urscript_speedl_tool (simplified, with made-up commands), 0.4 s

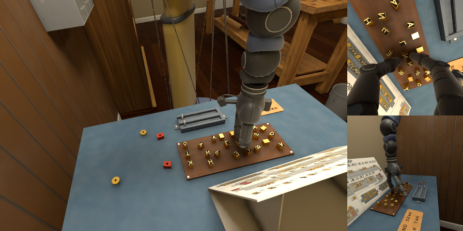R 172 470 387, 0 100 0, 26 0 97, 72, tips 0 -22 177, 15 20 178, -15 125 157. Base. Camera 528, -7 68 73, 100 10 0

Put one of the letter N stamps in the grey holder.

speedl(in_tool([0.001, -0.002, 0.034, 0.00, 0.00, 0.02]), a=5)
rq_move(134)
set_thumb([0.000, 0.000, 0.000])
set_index([0.000, 0.000, 0.000])
set_middle([0.000, 0.000, 0.000])
set_base([0.000, 0.000, 0.000])
